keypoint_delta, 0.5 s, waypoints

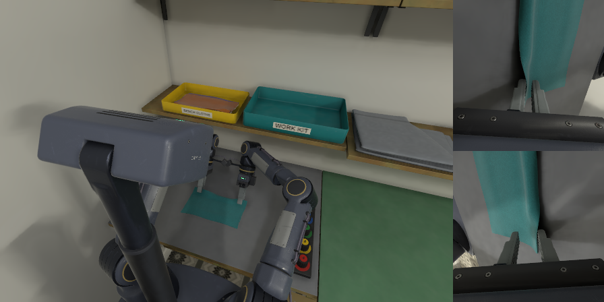R 70 794 663, -18 84 -52, 27 55 79, 30. L -109 794 723, -17 84 -51, -28 -54 -79, 9. Base. Camera 819, 1 62 78, 100 -1 0

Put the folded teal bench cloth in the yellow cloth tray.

R506500519 L507499519494489484505511518
